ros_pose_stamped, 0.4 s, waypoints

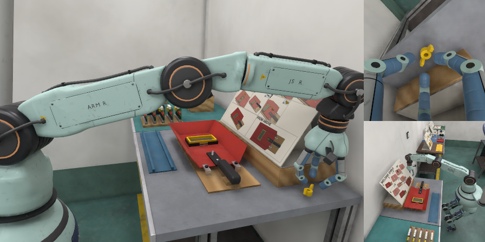R 602 -293 53, 3 11 -99, -10 99 11, 33, tips 0 -25 147, 21 12 147, -21 13 147. Base. Camera 29 -589 390, 48 82 -32, 87 -50 1
pose: {position: {x: 0.6019, y: -0.2933, z: 0.0533}, orientation: {x: -0.047, y: 0.997, z: 0.054, w: 0.019}}
gripper: {position: 0.0332}
thumb: {thumb_x: 0.0000, thumb_y: -0.0247, thumb_z: 0.1466}
index: {index_x: 0.0213, index_y: 0.0123, index_z: 0.1469}
middle: {middle_x: -0.0212, middle_y: 0.0125, middle_z: 0.1468}
base: {forward: 0.0000, left: 0.0000, turn_left: 0.000}

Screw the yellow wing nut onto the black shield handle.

pose: {position: {x: 0.6014, y: -0.2919, z: 0.0487}, orientation: {x: -0.051, y: 0.997, z: 0.054, w: 0.019}}
gripper: {position: 0.0359}
thumb: {thumb_x: 0.0000, thumb_y: -0.0267, thumb_z: 0.1466}
index: {index_x: 0.0233, index_y: 0.0133, index_z: 0.1470}
middle: {middle_x: -0.0233, middle_y: 0.0136, middle_z: 0.1468}
base: {forward: 0.0000, left: 0.0001, turn_left: 0.000}
